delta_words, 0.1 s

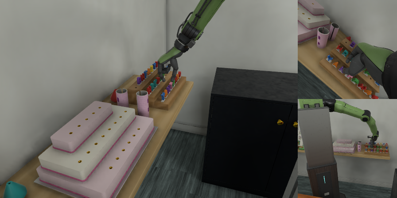R 66 374 859, 4 100 -6, -98 5 18, 10, tips 15 29 124, 16 64 125, 6 44 74, -10 40 66. Base. Camera 478, -2 48 88, 100 4 0

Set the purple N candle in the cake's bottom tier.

R down 10 away 1 tipaway 1 cw 4t500500500i499500501m500500500r500500500
